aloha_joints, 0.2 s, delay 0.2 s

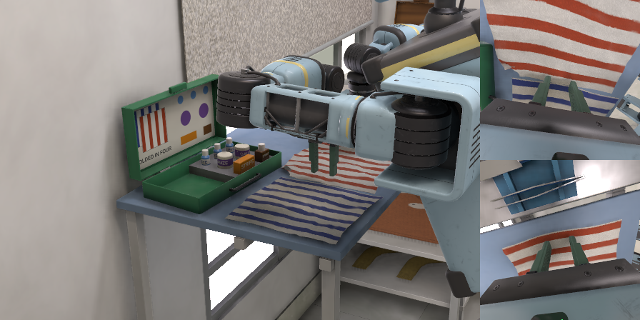R joints 116 66 -98 129 -94 85 -28, 385 -287 30, -1 -1 -100, -100 -1 1, 36. L joints 117 3 -97 101 91 -82 8, 382 -68 34, 0 -1 -100, -100 -1 0, 36. Torso joints 420. Base. Camera -302 1310 668, 51 -78 -37, -84 -54 -4
[2.045, 0.053, -1.698, 1.760, 1.584, -1.432, 0.143, 0.33, 2.024, 1.152, -1.708, 2.251, -1.643, 1.482, -0.483, 0.32, 0.420, 0.000, 0.000, 0.000]

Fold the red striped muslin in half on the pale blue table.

[2.039, 0.055, -1.702, 1.762, 1.577, -1.428, 0.144, 0.33, 2.018, 1.153, -1.711, 2.250, -1.650, 1.477, -0.483, 0.32, 0.421, 0.000, 0.000, 0.000]
